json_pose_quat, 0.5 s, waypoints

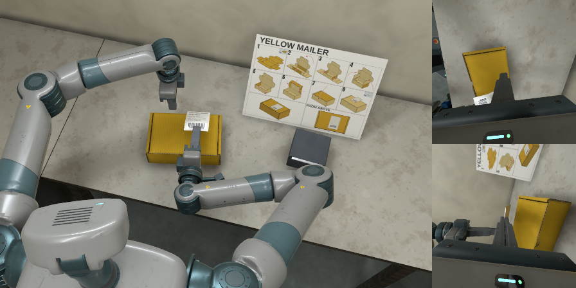R 596 -59 164, 96 11 -26, -26 -3 -96, 0. L 681 37 154, 0 0 -100, 99 14 0, 0. Base. Camera -73 -227 1396, 46 7 -89, 17 -99 1
{"right": {"position": [0.596, -0.059, 0.164], "rotation": [0.451, -0.593, 0.530, -0.405], "gripper": 0.000}, "left": {"position": [0.681, 0.037, 0.154], "rotation": [0.002, -0.657, -0.754, -0.001], "gripper": 0.000}, "base": [0.000, 0.000, 0.000]}

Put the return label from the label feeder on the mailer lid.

{"right": {"position": [0.589, -0.031, 0.164], "rotation": [0.458, -0.598, 0.523, -0.399]}, "left": {"position": [0.681, 0.036, 0.155], "rotation": [0.002, -0.656, -0.754, -0.002]}}
